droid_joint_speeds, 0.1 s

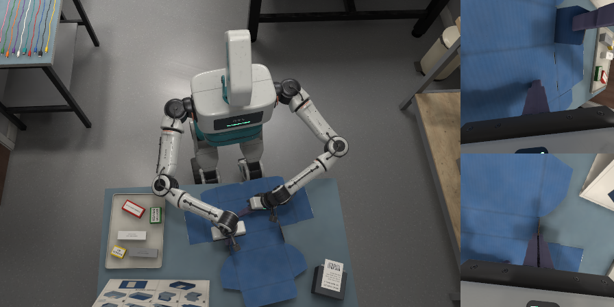R joints 77 22 -66 76 68 -101 49, 570 -131 76, 12 -1 -99, -1 -100 1, 2. L joints 81 29 -95 96 100 -48 58, 454 -46 16, -1 -60 -80, -1 -80 60, 0. Torso joints 292. Base. Camera 814 -216 1654, -37 11 -92, 22 98 2

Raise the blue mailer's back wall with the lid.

[-0.03, 0.47, -0.30, 1.08, -0.26, 0.36, 0.64, 1.00, 0.00, 0.00, 0.00, 0.00, 0.00, 0.00, 0.00, 1.00, -0.001, 0.000, 0.000, 0.00]
